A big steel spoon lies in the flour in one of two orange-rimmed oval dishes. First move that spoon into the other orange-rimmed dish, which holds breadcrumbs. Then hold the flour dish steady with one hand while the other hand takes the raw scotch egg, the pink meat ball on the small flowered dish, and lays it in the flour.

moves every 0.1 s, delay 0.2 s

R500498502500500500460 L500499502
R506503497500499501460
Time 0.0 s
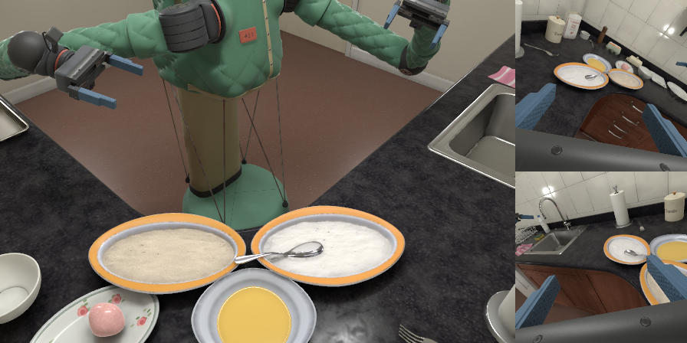C541 R435612444594523474471509405110e314648550 L595608496449526418414477546110e651686622

R515510490500496503460
R526517482500494505460
R533522477500492507466
R536525474500492508500e512485444
R538526473500491508500
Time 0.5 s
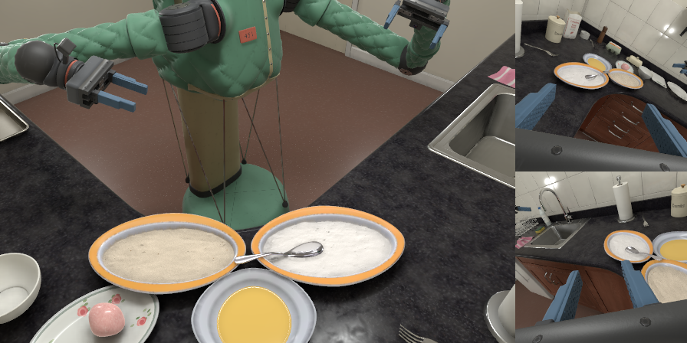C541 R443617438594528480477508403040e314645541 L595608496449526418414477546110e651686622

R539526473499491508500
R538526473499491508500
R537525473499492508500
R538526472499492508500e529488441
R538526473498492508500 L500498502
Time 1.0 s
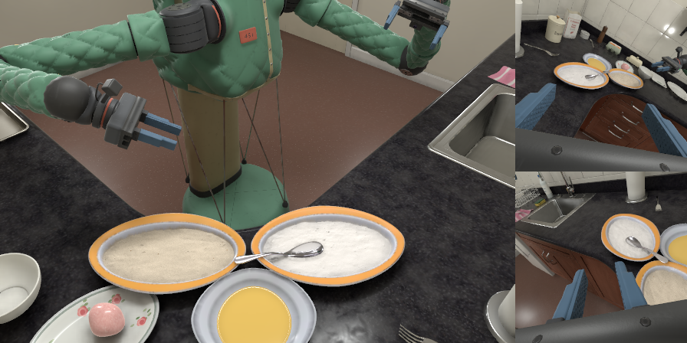C541 R463632422591541496493506400036e322637513 L595608496449526418414477546110e651686622

R537526473498492508500
R538525472498491508500
R536526472498492507500
R537526472497492507500
R536525472497492508500
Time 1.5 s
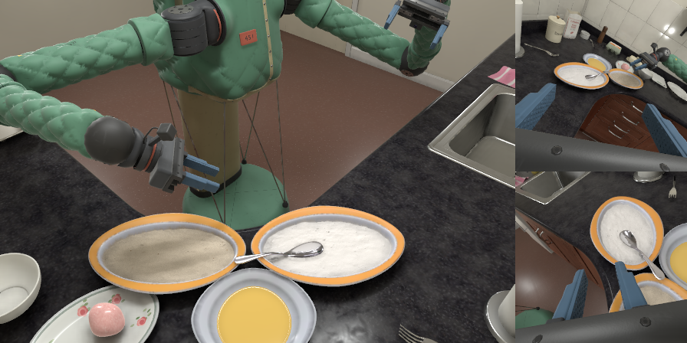C541 R483647406584554509508504400036e338632485 L595608496449526418414477546110e652686621

R537525472497492508500e548494453
R535524473497492507500e547495458
R531520477497493506500e544497464
R525517481497495505500e538500471
R516510488497497503500e527499480 Le499501498
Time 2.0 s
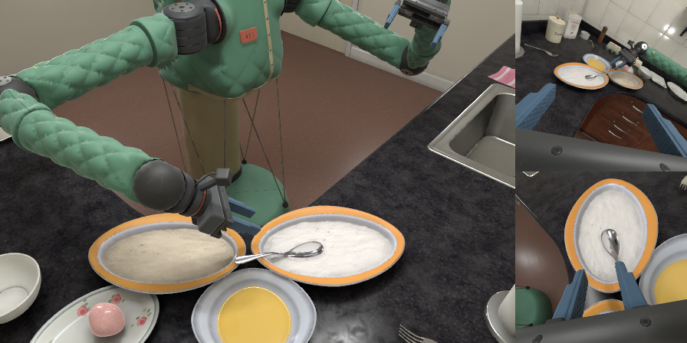C541 R501661391574565519523501403036e359629462 L595608496449526418414477546110e652685622

R507503496
hold
hold
hold
hold
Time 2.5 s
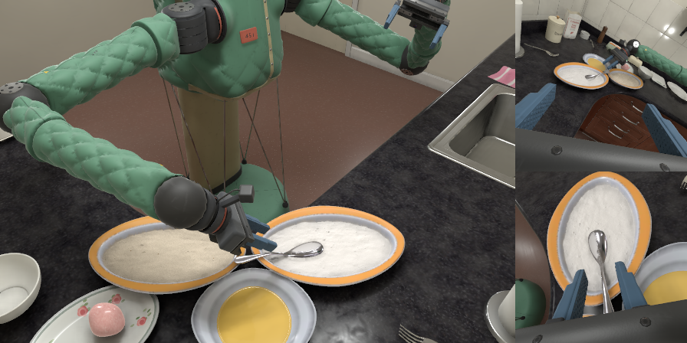C541 R507665386571568520527500404036e368629455 L595608496449526418414477546110e652685622

hold
R499497502
R499496503
hold
hold
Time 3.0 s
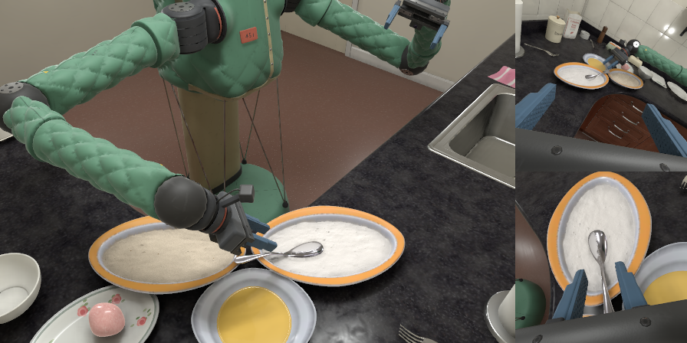C541 R507665386571568519527500404036e368629455 L595608496449526418414477546110e652685622

hold
R504507503500499501488
R507516505
R510522506500499500500
R511525507500499500500
R512524507
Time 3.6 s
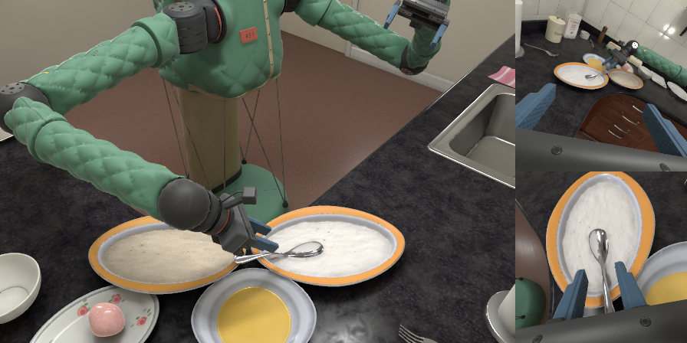C541 R508668387570568520527500404026e369629454 L595608496449526418414477546110e652685622

R510521506500499500500
R508515504
R506510503
R503504503
hold
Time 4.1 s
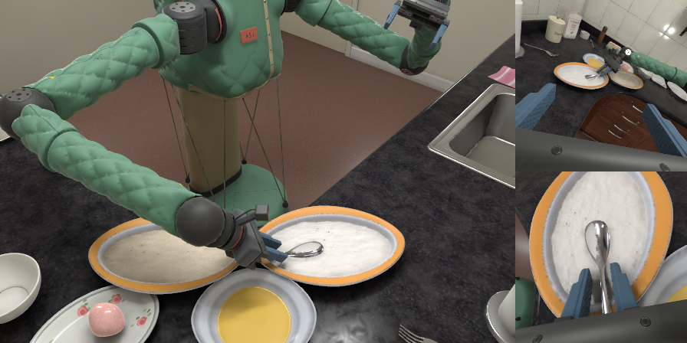C541 R513680389570568521529500404024e372631452 L595608496449526418414477546110e652685622

hold
R500498501
hold
R500498501500500500476
hold
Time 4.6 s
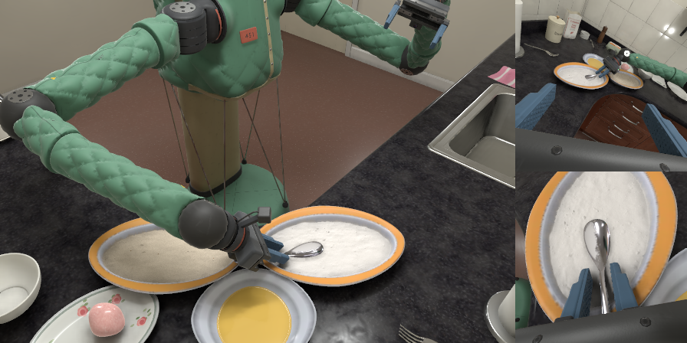C541 R514682390570568521529500404024e373631451 L595608496449526418414477546110e652685622

hold
R500498502
hold
hold
R500494501
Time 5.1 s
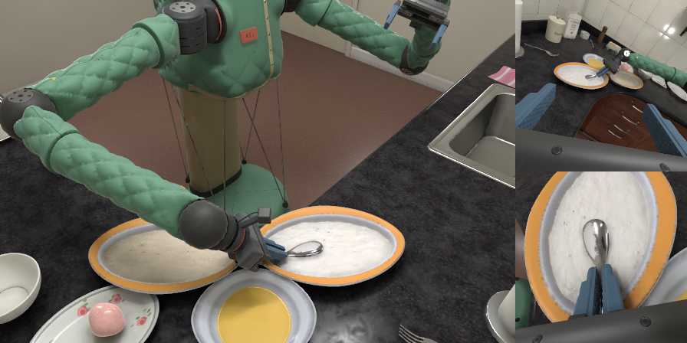C541 R514682389570568521529500404005e373631451 L595608496449526418414477546110e652685622

R500483501
R500473501
R500469502
R500472502
R500482502
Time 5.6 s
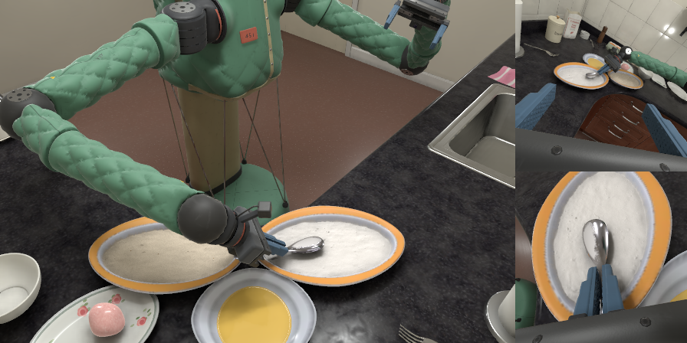C541 R514676389570568521529500404005e373631452 L595608496449526418414477546110e652685622

hold
hold
hold
hold
hold
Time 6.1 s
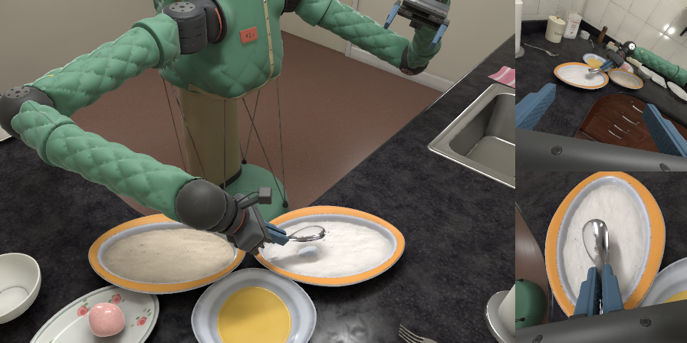C541 R514669390570568521529500404005e372630452 L595608496449526418414477546110e652685622

R499498501 L500500500500500500460
R492498501500502500500 L498505490500500499460
R483498501500505500500 L496511478501501497460
R473497501500508500500 L493518467503501496460
R466497502500509500500 L492521459503501496471
R461497502500511499500 L492524455503501495500
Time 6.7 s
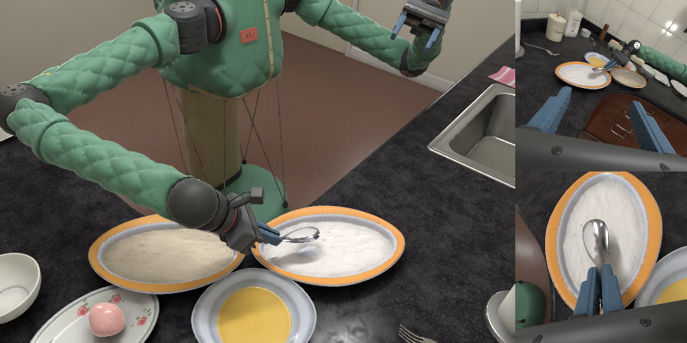C541 R510669389571568518524500403005e369630454 L594612490449528419414479547063e651685619

R460497502500511499500 L492525454503501495500
R460496502500511499500e473502524 L492525455503501494500
R461496501500511500500e475505524 L493525455503501495500e494499478
R459497501500512500500 L493526453504500495500e485497463
R459497502500512500500 L493523455504500494500e481498460
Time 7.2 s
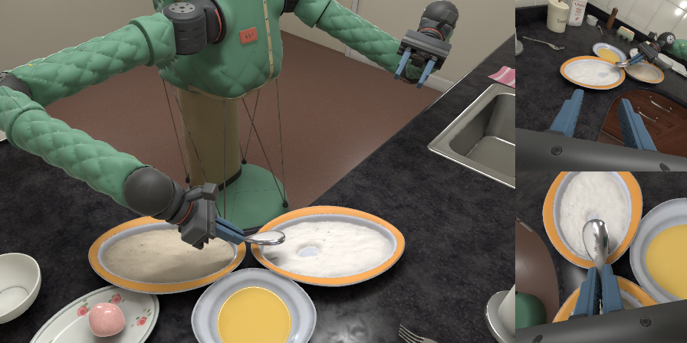C541 R490669390574568504505500400005e353629467 L589625465450538422414484548045e646684604

R457499502500512499500 L491525454504501494500e481497460
R459497502499511499500 L493524454503501494500
R460497501499511500500 L493524455503500495500
R459497501500512500500 L493524454503500495500
R459497502500512499500 L493525454503500495500
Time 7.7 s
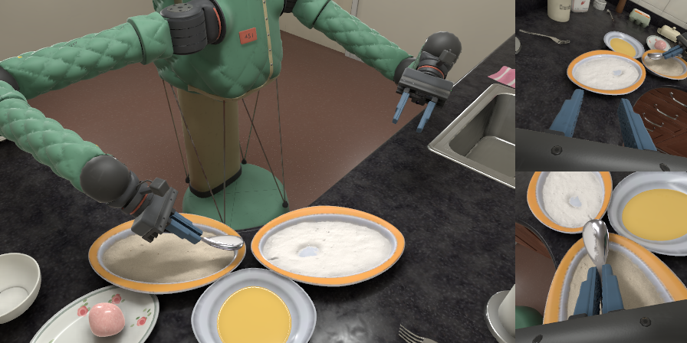C541 R468669390574567488484500401005e338631484 L585639441453547426413489548045e639682586

R459498502500512499500 L493525454503500494500
R459500502500511500500 L493524454503500494500
R462504501499510500500 L493523455503500495500
R470512501499508500500 L493524455503500495500
R478519501500506500500 L493523456503500495500
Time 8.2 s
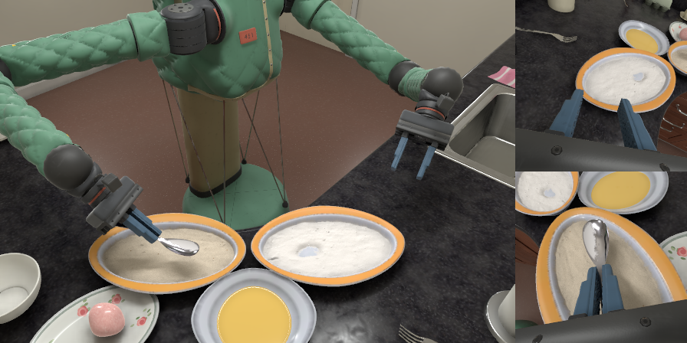C541 R447669390570566473464500407005e327630501 L581653416457556429413495549045e629676569

R489521502500504500500e499503501 L494520462503499495500
R495520502 L496516468502499496500
R499515502 L497512476502499497500
R500510502 L498507483501500498500
L499503491
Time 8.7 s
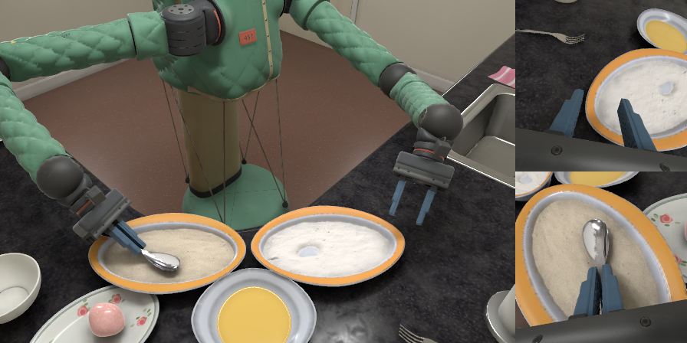C541 R439679390568566467457500410005e324630508 L577665395461563433413499549045e616669553

R500500502
L500498502500499499500
hold
hold
hold
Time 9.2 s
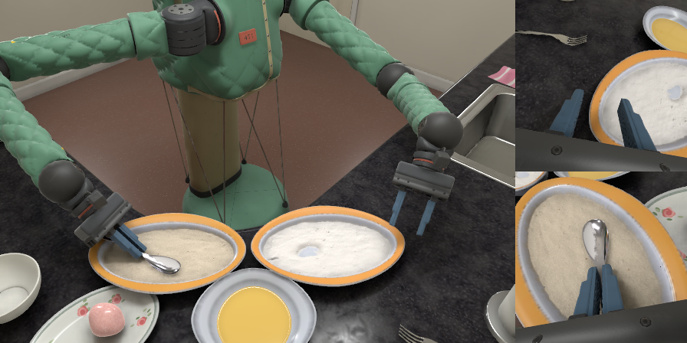C541 R439682391568566467457500410005e324630508 L577666391463564433413500549045e613667549

L500498501
hold
hold
hold
hold
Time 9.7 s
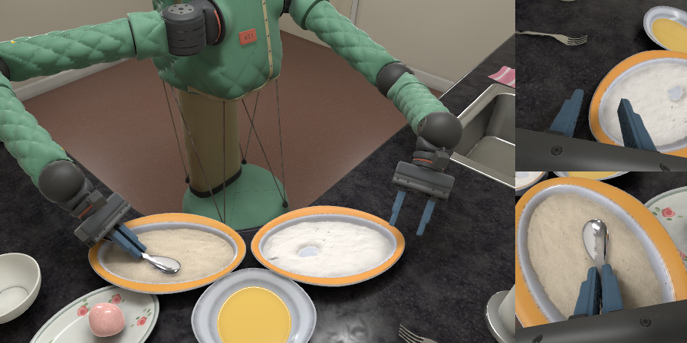C541 R439682391567566467457500410005e324630508 L576666391463564433413500549045e612667549

hold
hold
hold
hold
hold
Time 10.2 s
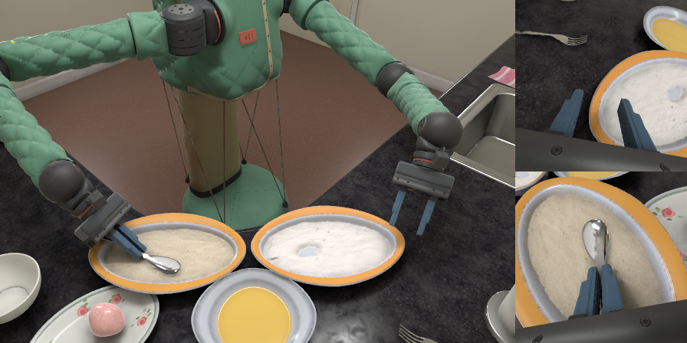C541 R439682391568566467457500410005e324630508 L577666391463564433413500549045e612667549

hold
hold
hold
hold
R500498501500500500540
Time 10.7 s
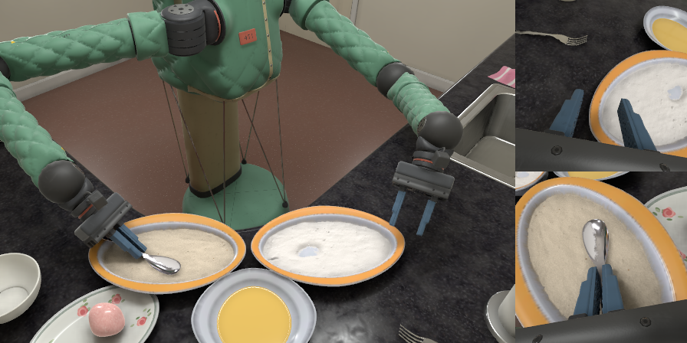C541 R439682391568566467457500410005e324630508 L577666391463564433413500549045e612667549

R500498501500500500540
R500498501500500499540
R500498502500500499540
R500498502500500500540 L500498502
R500498502500500500539
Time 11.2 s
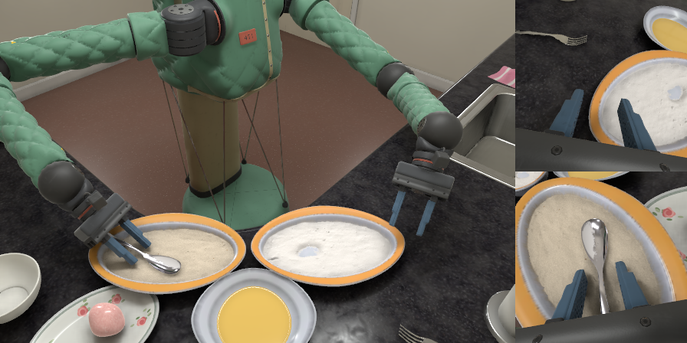C541 R439682390568566468457500410045e324630508 L576667391463564433413500549045e612667549

hold
hold
R500496501500501500500
R498486501500506500500 L499501500
R496474501500512501500e499489502 L498505499
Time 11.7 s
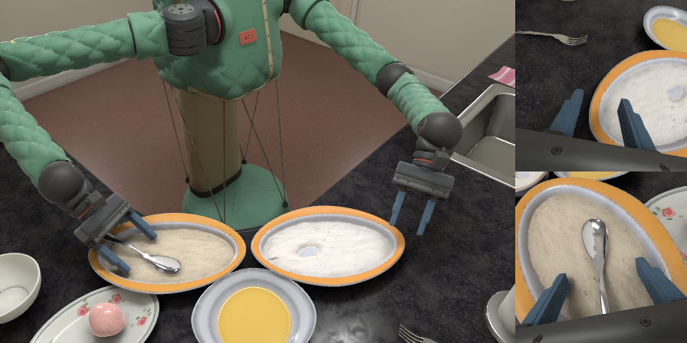C541 R439682391568566468457500410084e324630508 L577667391463564433413500549045e613667549

R494467499499516501500e499485503 L498507498
R493466496499517500500e500486501 L498508498
R492472489500518500500e503487495 L497511498e486507492
R492478482500519500500e507489487 L497512497
R493487474500519500500e510493480 L497513497
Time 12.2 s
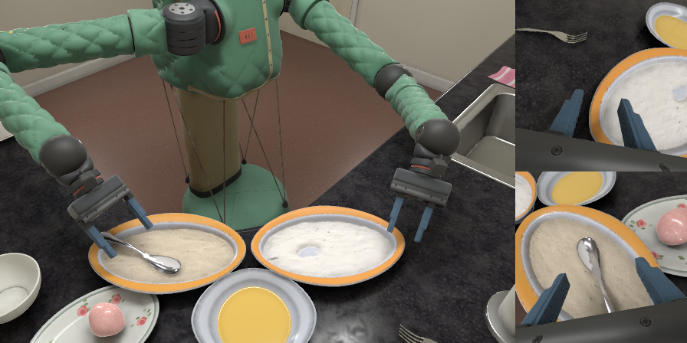C541 R436669389558566452436500423084e322624512 L576671390463564433413500549045e611668548

R492492467500519500500e513497474 L498512497
R492496464500519500500e515502470 L498510499
R492497463500519500500 L498508499
R492497463500518500500 L499507500
R492498465500518501500 L499507501
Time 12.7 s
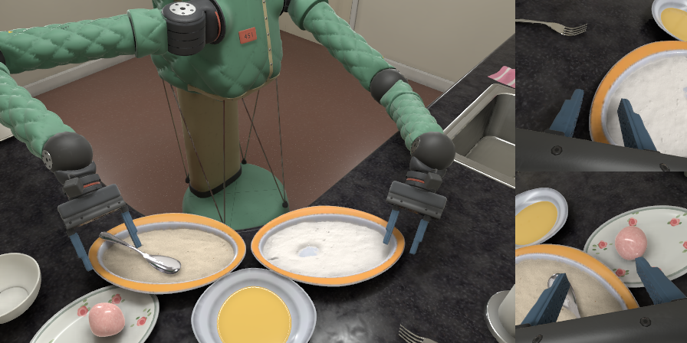C541 R432664373539567436414501448084e326621504 L574678388463564433413500549045e608671547

R494498470500516501500 L500506501
R495498478499512500500 L500505501
R496498488499507500500
hold
L500497502
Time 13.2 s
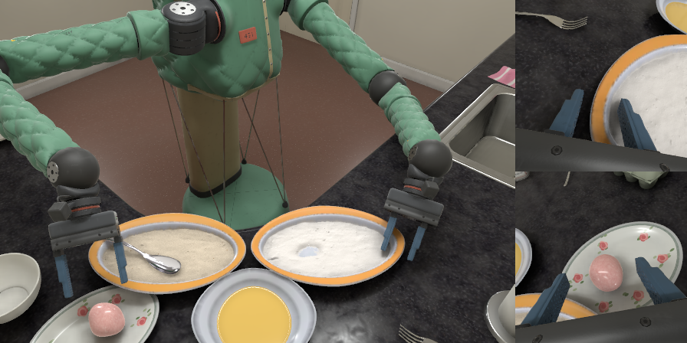C541 R428665357521567428404501472084e333622492 L574682387463565433413500549045e607673548

hold
hold
R500498501
L499497502
hold
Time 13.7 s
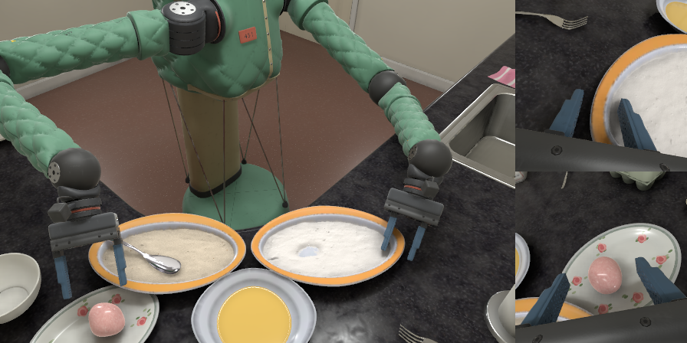C541 R428664356520567428404500473084e333622492 L574682387463564433413500549045e607673548

L500496503
hold
hold
hold
hold
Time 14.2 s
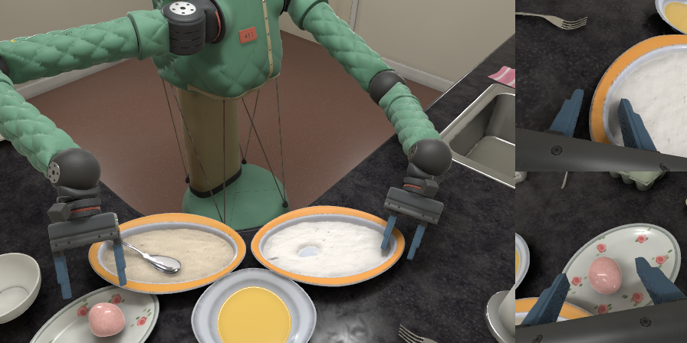C541 R428664356520567428404500473084e333622492 L574681388463564433413500549045e607673548

hold
R500499501 L500498501500500501497
R502507499
R503517496501500500500
R504523493 L500499502
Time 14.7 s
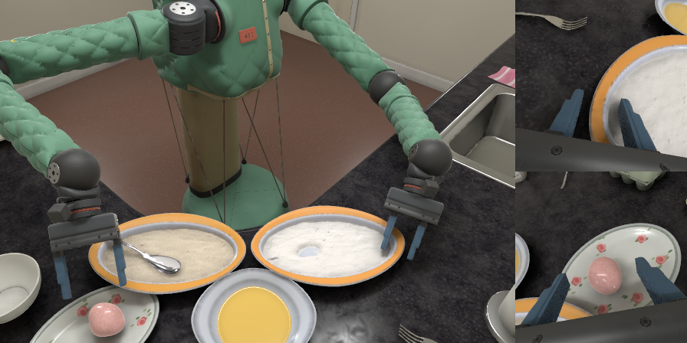C541 R428665356520567428404500473084e333622492 L574681387462564433413499549045e607673548

R504526492e511507484
R504525492 L500498502
R503521492 L500497502499500500497
R502516494
R502512496 L500498502500500500497
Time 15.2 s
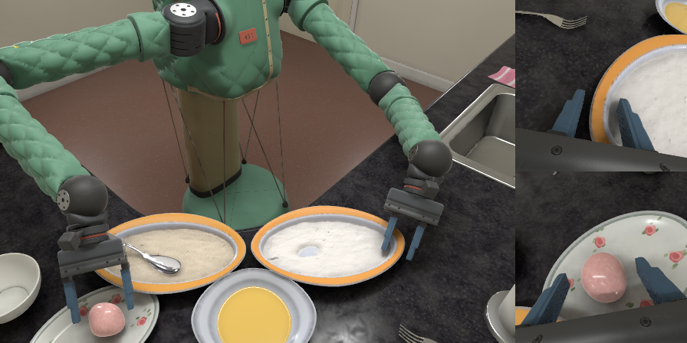C541 R430678352520567429404500473084e336624487 L574682387462564433413499549039e607674548

R501505498
R500501500 L499498501500500500497
hold
L500498502500500500497
hold
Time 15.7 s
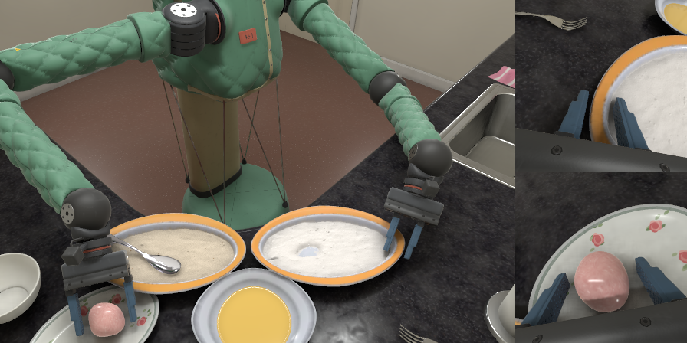C541 R431683349520567429404500473084e338624484 L574681387462564433413500549033e607674548

L500498502500500500497
L500498502
R500497502 L500498502500500500497
hold
L500498502499500500497
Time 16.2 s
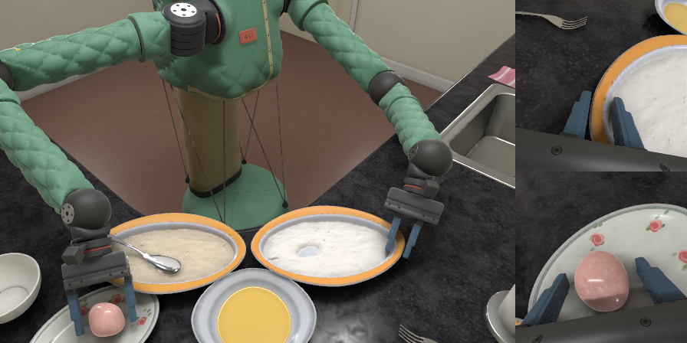C541 R431683349520567429404500473084e338624484 L574681388462564433413499549024e607674548

hold
hold
R500498501500500500466
hold
hold
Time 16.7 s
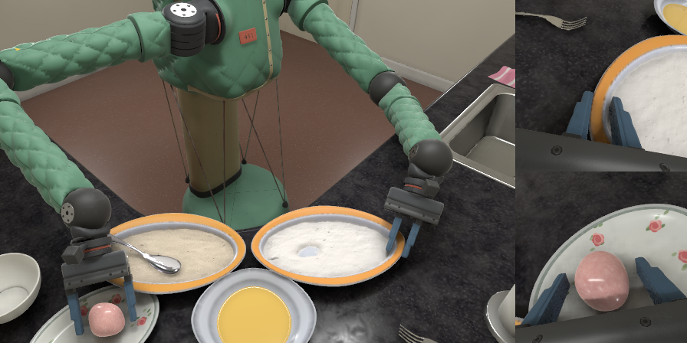C541 R431683350520567429404500473084e338624484 L574681388462564433413499549023e607674548

hold
hold
R500492502
R500484501
R500476501500500500497 L500498502
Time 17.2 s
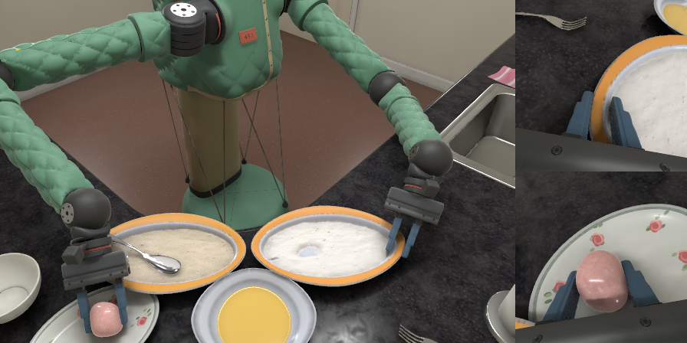C541 R431683350520567429404500473051e338624484 L574681388462564433413499549023e607674548

R500471501500500501496
R501470502499500501490
R501474501
R500485501500501500507
hold
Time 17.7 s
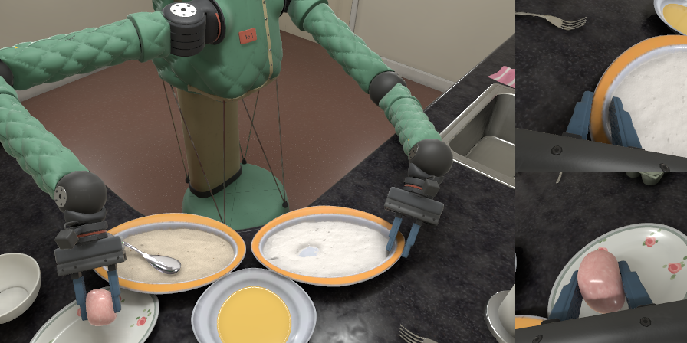C541 R431671350519567429404499473043e337624485 L574681388462564433413499549023e607674548

hold
L500498502500500500500
hold
hold
hold
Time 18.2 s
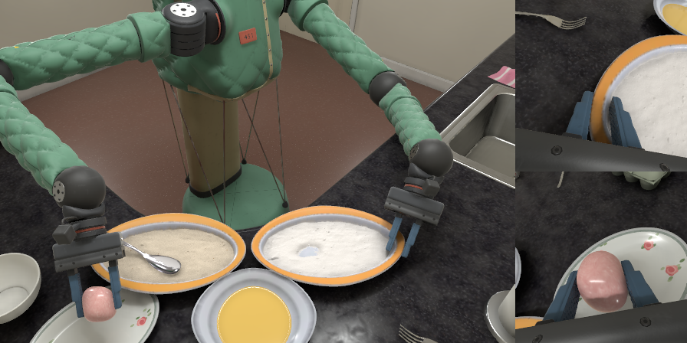C541 R431669349519568429403500474051e338624485 L574681388461564433413499549023e607674548

hold
R513497507500498500500
R528496513500496500500
R542496518499495500500
R550496522499494500500
R555496523499493499500
R554496523499493499500
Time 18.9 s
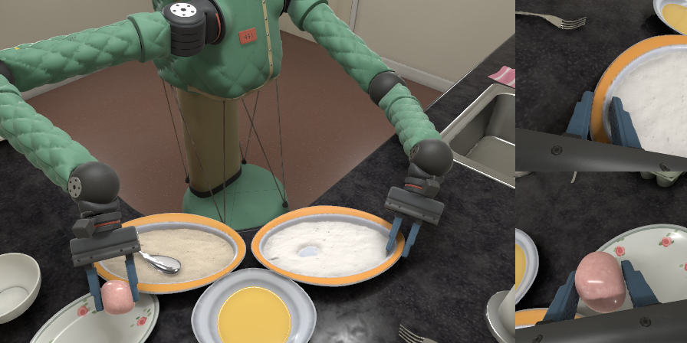C541 R441669353522567429405499470051e339624483 L574681388461564433413499549023e607674548

R554496524500493500500
R555495525500492500500
R555495523499492499500
R554496523499493499500
R554496524499493499500
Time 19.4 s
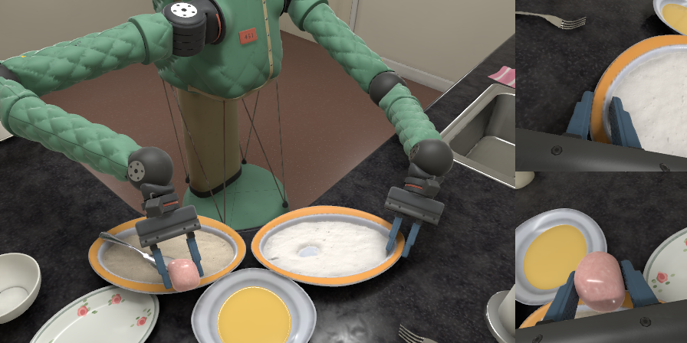C541 R469668364531567432409500458051e347626473 L574681388461564433413499549023e607674548

R553495524500493500500
R554496524500493500500
R556496525499492499500
R554496524499493499500e535508474
R553495523500493499500e537507473
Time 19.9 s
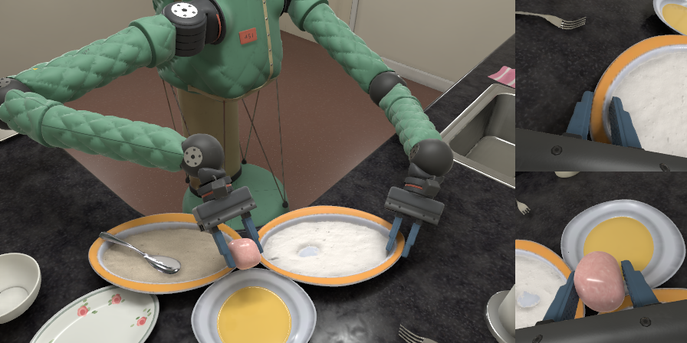C541 R498667375540566436415500447051e360630461 L574681388461564433413499549023e607674548

R553495523500493499500e538507475
R553497524499493500500e539509476
R552505524499493500500e541510477
R546514521499494499500e536510481
R531524515500496499500
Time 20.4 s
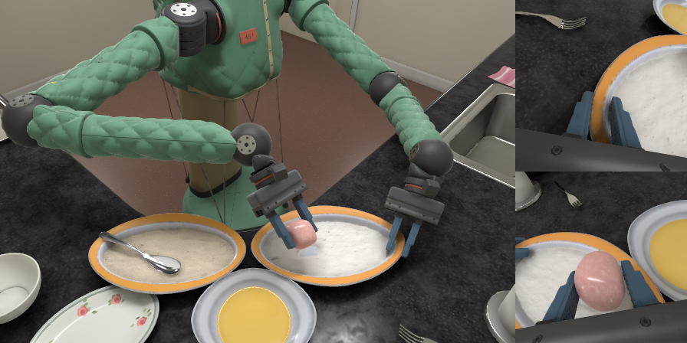C541 R526666387548565441423500436051e377633449 L574681388461564433413499549023e607674548

R516528508500497500500
R505527504 L499498501
R501520502
R500509502
hold
